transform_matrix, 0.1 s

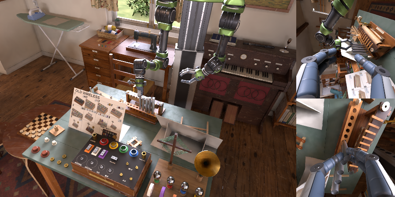R 410 -331 219, -8 1 -100, -99 -11 8, 7, tips 0 -13 145, 12 9 146, -12 14 146. L 317 -42 357, 12 -96 -27, -9 26 -96, 44, tips 0 31 145, 12 -31 147, -12 -30 147. Base. Camera 1523 -110 1133, -76 -11 -64, -17 99 3
right matrix: 0.112 -0.991 -0.078 0.410 -0.994 -0.113 0.007 -0.331 -0.016 0.077 -0.997 0.219; gripper: 0.007; thumb: 0.000 -0.013 0.145; index: 0.012 0.009 0.146; middle: -0.012 0.014 0.146
left matrix: -0.989 -0.087 0.119 0.317 -0.137 0.258 -0.956 -0.042 0.053 -0.962 -0.267 0.357; gripper: 0.044; thumb: 0.000 0.031 0.145; index: 0.012 -0.031 0.147; middle: -0.012 -0.030 0.147
base: 0.000 0.000 0.000

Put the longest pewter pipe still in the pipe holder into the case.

right matrix: 0.138 -0.987 -0.077 0.410 -0.990 -0.139 0.005 -0.331 -0.016 0.076 -0.997 0.216; gripper: 0.000; thumb: 0.000 -0.005 0.142; index: 0.012 0.005 0.144; middle: -0.012 0.004 0.143
left matrix: -0.989 -0.087 0.119 0.317 -0.138 0.259 -0.956 -0.042 0.053 -0.962 -0.268 0.357; index: 0.012 -0.030 0.146
